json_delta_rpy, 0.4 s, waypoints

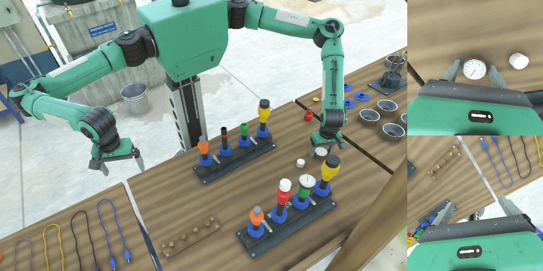R 490 -462 322, 1 1 -100, -41 -91 -1, 108. L 632 319 27, 0 -1 -100, -38 -92 1, 71. Base. Camera 1093 -414 983, -64 26 -72, 48 87 -11

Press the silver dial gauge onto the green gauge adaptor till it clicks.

{"right": {"position": {"x": 0.5, "y": -0.6, "z": 0.2}, "rotation": {"roll": -0.8, "pitch": -0.2, "yaw": 0.1}}, "left": {"position": {"x": 0.1, "y": 0.2, "z": 0.0}, "grip": 0.38}, "base": {"forward": 0.0, "left": -0.4, "turn_left": 0.0}}
